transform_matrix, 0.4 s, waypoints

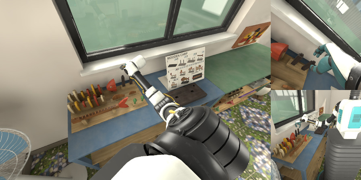R 570 -474 192, 19 -6 -98, 93 -32 20, 38, tips 15 20 125, 24 73 125, 6 74 125, -10 40 66, -21 39 59. Base. Head -43 49. Camera 49 -59 740, 48 -44 -76, -68 -73 0
matrix: 0.327 0.926 0.187 0.570 0.945 -0.322 -0.060 -0.474 0.004 0.196 -0.981 0.192; gripper: 0.038; thumb: 0.015 0.020 0.125; index: 0.024 0.073 0.125; middle: 0.006 0.074 0.125; ring: -0.010 0.040 0.066; little: -0.021 0.039 0.059
base: 0.000 0.000 0.000
head: -0.750 0.855

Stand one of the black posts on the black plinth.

matrix: 0.329 0.924 0.194 0.573 0.944 -0.323 -0.063 -0.476 0.004 0.204 -0.979 0.187; index: 0.024 0.073 0.126; little: -0.021 0.039 0.060
